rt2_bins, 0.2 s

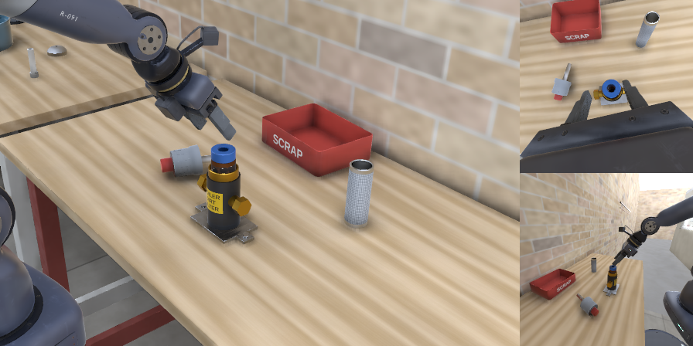R 457 -99 1043, 57 -15 -81, -15 -99 7, 60. Base. Camera -315 -719 1509, 72 49 -49, 57 -82 2

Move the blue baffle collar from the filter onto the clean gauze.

0 132 122 110 140 121 111 116 128 128 128
